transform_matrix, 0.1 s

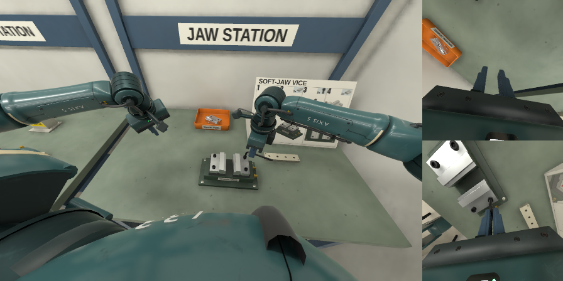R 456 -1 125, 2 0 -100, 100 -7 1, 5. L 405 340 174, 36 11 -93, -76 61 -22, 24. Base. Head 20 46. Camera 105 28 520, 65 24 -72, 35 -94 0
right matrix: 0.070 0.997 0.015 0.456 0.998 -0.070 0.005 -0.001 0.006 0.015 -1.000 0.125; gripper: 0.005
left matrix: -0.536 -0.764 0.360 0.405 -0.788 0.605 0.111 0.340 -0.303 -0.225 -0.926 0.174; gripper: 0.024
base: 0.000 0.000 0.000
head: 0.353 0.803

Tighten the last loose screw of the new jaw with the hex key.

right matrix: 0.050 0.999 0.012 0.458 0.999 -0.050 -0.004 -0.001 -0.003 0.012 -1.000 0.123; gripper: 0.000
left matrix: -0.535 -0.764 0.360 0.405 -0.788 0.605 0.111 0.340 -0.303 -0.225 -0.926 0.174
